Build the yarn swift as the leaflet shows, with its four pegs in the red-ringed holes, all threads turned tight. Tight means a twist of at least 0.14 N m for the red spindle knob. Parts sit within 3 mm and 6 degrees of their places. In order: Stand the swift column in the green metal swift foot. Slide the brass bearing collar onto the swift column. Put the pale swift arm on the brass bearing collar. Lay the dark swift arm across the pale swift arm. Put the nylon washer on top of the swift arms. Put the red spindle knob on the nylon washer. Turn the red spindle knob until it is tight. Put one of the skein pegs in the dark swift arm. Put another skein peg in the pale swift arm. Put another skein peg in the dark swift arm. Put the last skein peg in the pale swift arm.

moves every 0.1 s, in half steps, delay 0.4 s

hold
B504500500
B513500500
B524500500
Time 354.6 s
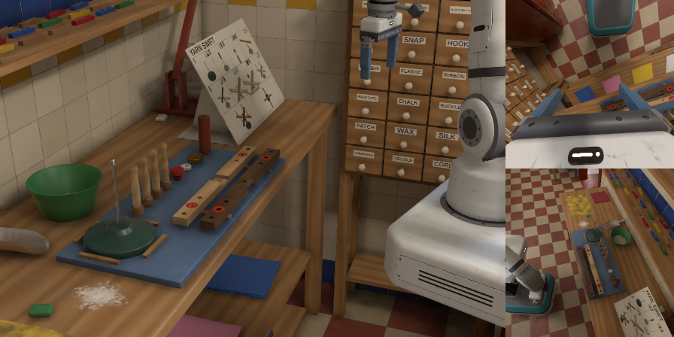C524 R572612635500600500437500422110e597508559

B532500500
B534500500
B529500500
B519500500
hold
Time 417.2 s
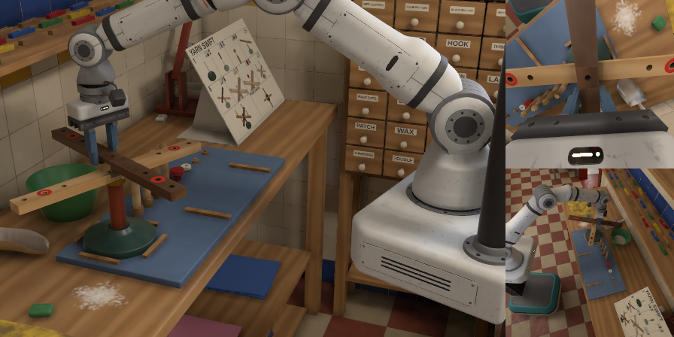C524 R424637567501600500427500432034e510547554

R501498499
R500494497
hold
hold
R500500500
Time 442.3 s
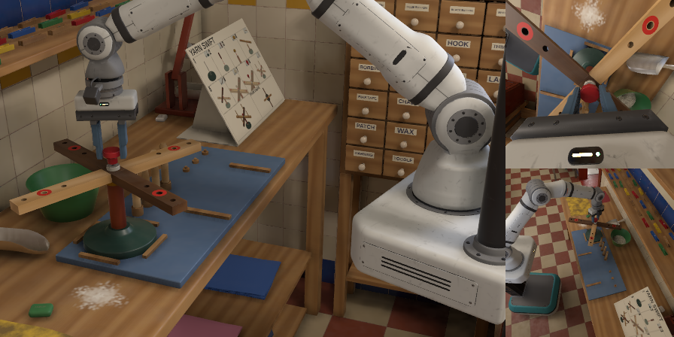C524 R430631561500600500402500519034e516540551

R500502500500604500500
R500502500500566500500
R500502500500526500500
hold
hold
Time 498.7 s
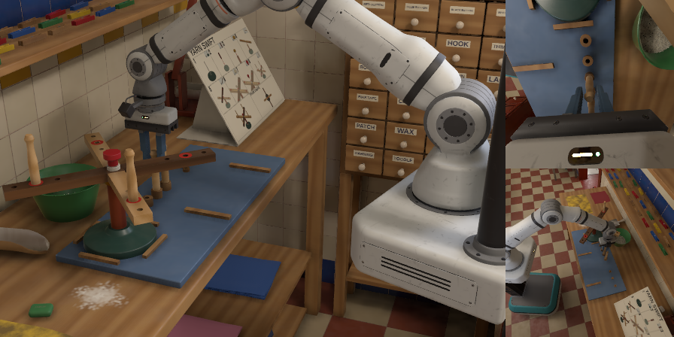C524 R443656611500600500407500537018e515550577

R500466500
R503444497
R507430493
R512424484
R518428475
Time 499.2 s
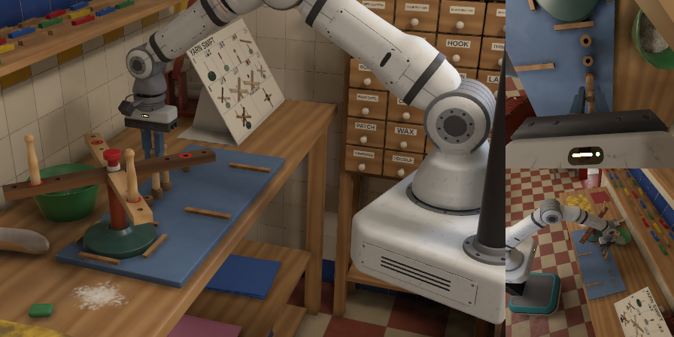C524 R442653611500600500407500537016e516549577

R524438465
R531444458
R541446448
R546446439
R549446433
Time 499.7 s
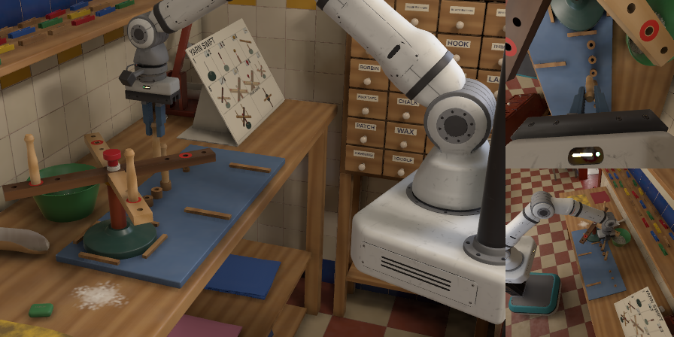C524 R446635606500600500407500537016e523537572

R550446432
R548448435
R542452441
R531464455
R522478471
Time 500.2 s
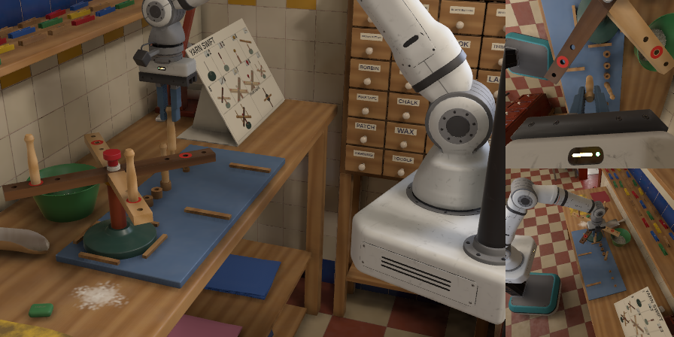C524 R457622592500600500407500537016e534525564

R511490486
hold
R500500500
hold
R500500500
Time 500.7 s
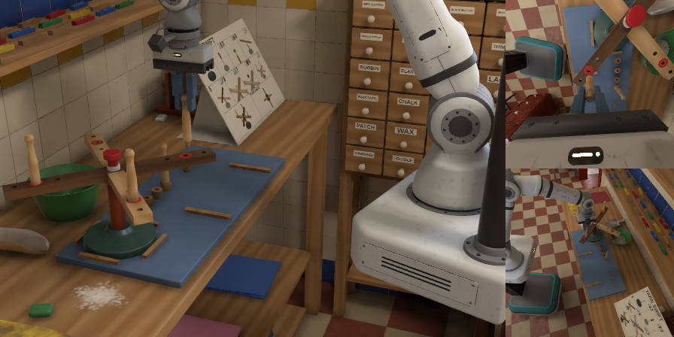C524 R466613579500600500407500537016e546516555

R497502492
R495506485
R494514483
R495518490
R498520496
R499518499500500503500
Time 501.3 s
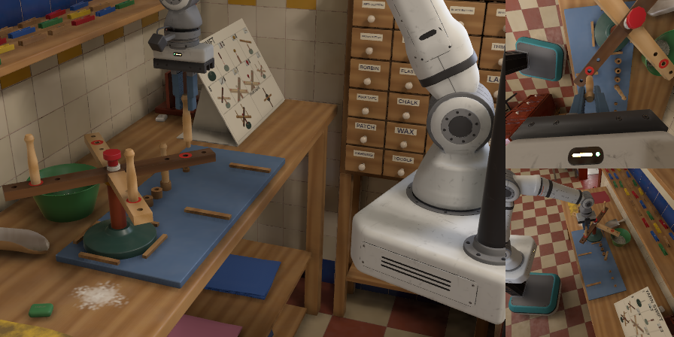C524 R465613578500600500407500537016e546516555

R499512499
hold
hold
hold
hold
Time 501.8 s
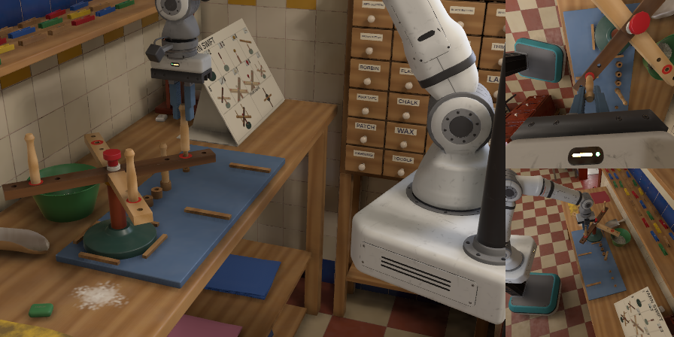C524 R464618576499600500407499537016e544517555

R501508501
R501514501
R500512500
hold
hold
hold
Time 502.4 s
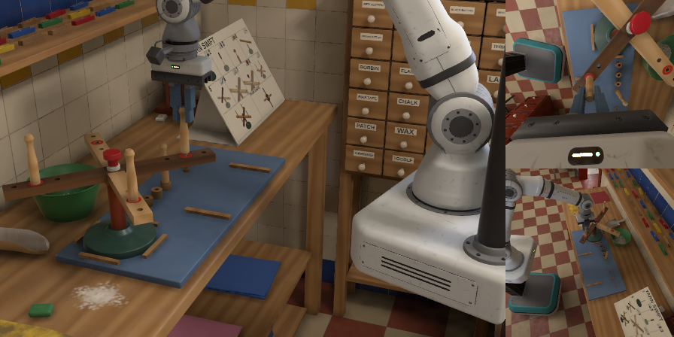C524 R464619577499600500407499537016e544517555

R505500489
R511500474
R516498454
R517498439
R510498422
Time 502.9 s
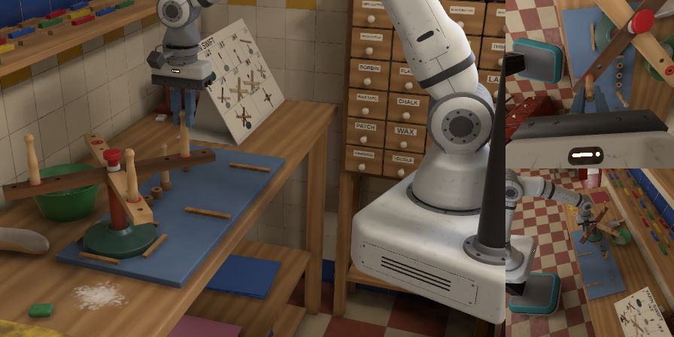C524 R465620576499600500407499537016e544517555

R504500414
R495500418
R489500432
R489500451
R490500466
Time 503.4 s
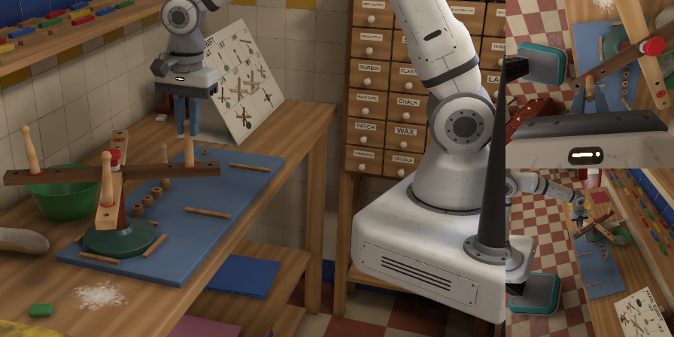C524 R467620559499600501407499537016e547515548

R494500483
hold
hold
hold
hold
